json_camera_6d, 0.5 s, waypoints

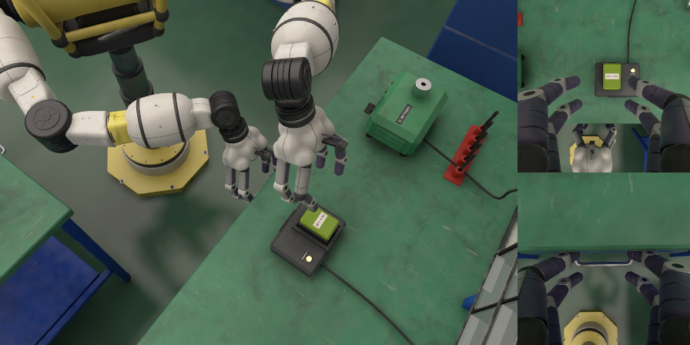R 6 37 1387, 31 65 70, -58 71 -40, 102, tips 30 -64 235, 29 63 235, -29 64 235, -29 -63 235. L 151 26 1055, 28 64 72, -59 71 -40, 102, tips 29 64 235, 29 -63 235, -29 -64 235, -29 64 235. Camera 1327, 3 -47 -88
{"right": {"position": [0.006, 0.037, 1.387], "rotation": [0.751, 0.280, -0.598, -0.582, 0.710, -0.398], "gripper": 0.102, "thumb": [0.030, -0.064, 0.235], "index": [0.029, 0.063, 0.235], "middle": [-0.029, 0.064, 0.235], "ring": [-0.029, -0.063, 0.235]}, "left": {"position": [0.151, 0.026, 1.055], "rotation": [0.760, 0.312, -0.570, -0.587, 0.706, -0.396], "gripper": 0.102, "thumb": [0.029, 0.064, 0.235], "index": [0.029, -0.063, 0.235], "middle": [-0.029, -0.064, 0.235], "ring": [-0.029, 0.064, 0.235]}}

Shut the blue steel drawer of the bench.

{"right": {"position": [0.013, 0.042, 1.383], "rotation": [0.747, 0.271, -0.606, -0.579, 0.714, -0.393], "gripper": 0.103, "thumb": [0.029, -0.064, 0.235], "index": [0.029, 0.064, 0.235], "middle": [-0.029, 0.064, 0.235], "ring": [-0.029, -0.064, 0.235]}, "left": {"position": [0.151, 0.027, 1.055], "rotation": [0.761, 0.308, -0.572, -0.584, 0.709, -0.395], "gripper": 0.102, "thumb": [0.029, 0.064, 0.235], "index": [0.029, -0.064, 0.235], "middle": [-0.029, -0.064, 0.234], "ring": [-0.029, 0.064, 0.235]}}
